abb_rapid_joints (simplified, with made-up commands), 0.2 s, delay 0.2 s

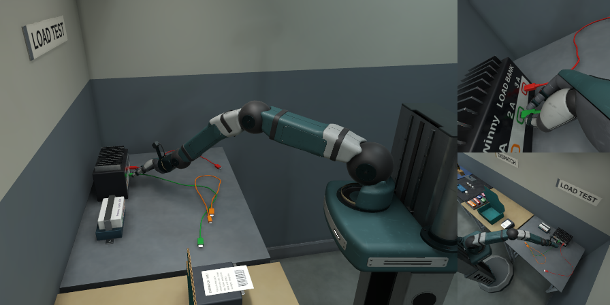R joints 30 72 60 -12 92, 799 -387 56, 91 17 -38, 5 -95 -32, 0, tips 9 37 124, 16 57 126, 6 45 62. Torso joints 663. Base. Camera 425 793 705, 0 -90 -43, -100 0 0
MoveAbsJ [29.9,72.0,59.8,-12.2,91.5], v10, fine, tool0;
g_MoveTo 0.0;
Set_thumb [9.1,37.3,123.7];
Set_index [16.1,57.4,125.7];
Set_middle [6.4,44.7,62.3];
Set_torso [663.5];
Set_base [0.0,0.0,0.0];

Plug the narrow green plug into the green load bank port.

MoveAbsJ [29.6,71.9,59.4,-11.7,91.5], v10, fine, tool0;
Set_thumb [17.8,64.7,111.9];
Set_index [21.3,28.9,111.6];
